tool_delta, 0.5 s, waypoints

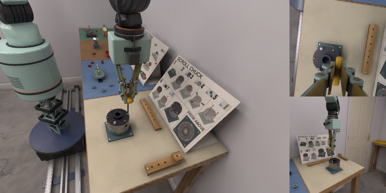R -35 362 447, 0 100 0, 93 0 36, 14. Base. Camera 1419, 6 62 78, 100 -9 0

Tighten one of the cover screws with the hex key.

R500500500500501405496 B500500500
